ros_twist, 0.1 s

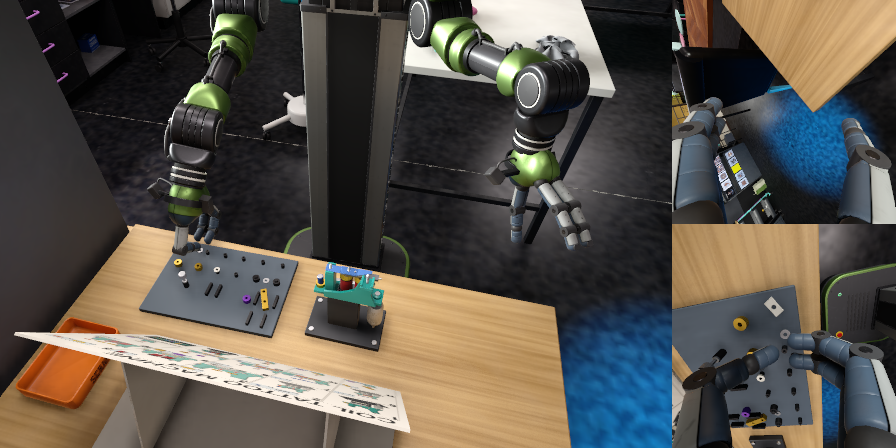R 446 -206 880, 5 -1 -100, -99 11 -5, 8, tips 0 -13 129, 12 12 130, -12 12 131. L 413 403 1009, 61 33 -72, -63 -34 -70, 126, tips 0 75 145, 12 -74 147, -12 -74 147. Base. Camera 952 165 1533, -68 -13 -72, -20 98 1

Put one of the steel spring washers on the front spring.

right_twist: {linear: {x: -0.010, y: 0.003, z: -0.062}, angular: {x: 0.00, y: 0.00, z: 0.00}}
right_gripper: {position: 0.008}
right_thumb: {thumb_x: 0.000, thumb_y: 0.000, thumb_z: 0.000}
right_index: {index_x: 0.000, index_y: 0.000, index_z: 0.000}
right_middle: {middle_x: 0.000, middle_y: 0.000, middle_z: 0.000}
left_twist: {linear: {x: 0.000, y: 0.000, z: 0.000}, angular: {x: 0.00, y: 0.00, z: 0.00}}
left_gripper: {position: 0.126}
left_thumb: {thumb_x: 0.000, thumb_y: 0.000, thumb_z: 0.000}
left_index: {index_x: 0.000, index_y: 0.000, index_z: 0.000}
left_middle: {middle_x: 0.000, middle_y: 0.000, middle_z: 0.000}
cmd_vel: {linear: {x: 0.000, y: 0.000}, angular: {z: 0.00}}
